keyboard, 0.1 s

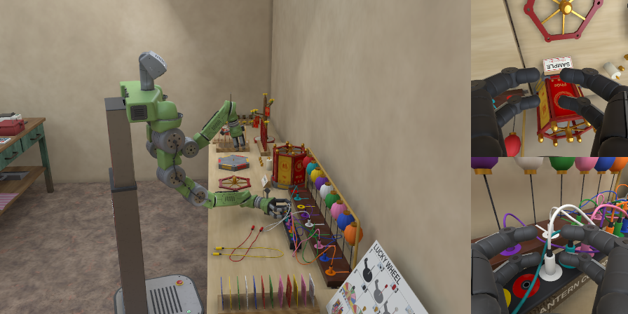R 257 945 1820, 85 0 -52, -52 0 -85, 24, tips 18 -20 131, 18 20 130, -18 19 131, -18 -19 131. L 30 786 2286, 27 96 12, 2 -13 99, 21, tips 19 18 131, 18 -18 131, -18 -19 131, -18 19 131. Base. Camera 1019, 0 34 94, 100 0 0

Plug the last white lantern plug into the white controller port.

R> a1 w1 x2 middle 0 -1 0 ring 0 1 -1
